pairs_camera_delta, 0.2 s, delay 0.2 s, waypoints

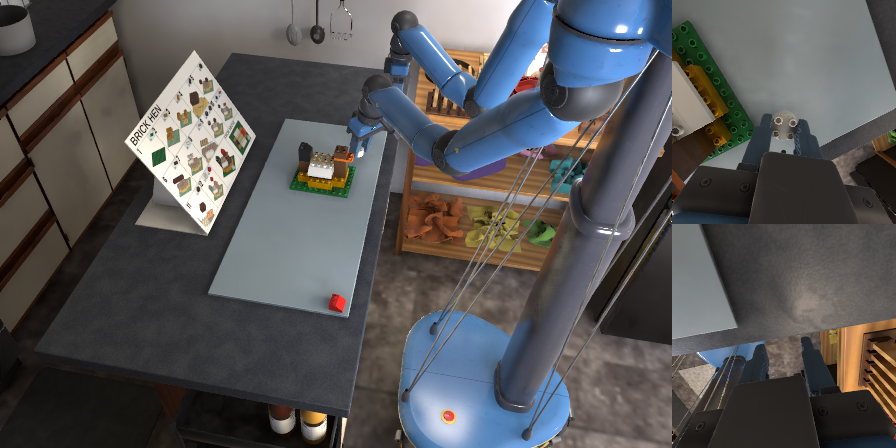R 186 -391 1687, -2 70 71, 18 -70 69, 41. L 65 -211 1560, -17 55 82, 77 -45 46, 30. Base. Camera 1910, 2 -71 -71

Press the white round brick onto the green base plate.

R: position x=+0 y=+0 z=+0 | L: position x=+3 y=-20 z=-78 rotation rx=-0.3 ry=+8.5 rz=+8.7 grip=-30 | base forward=+0 left=+0 turn_left=+0.0
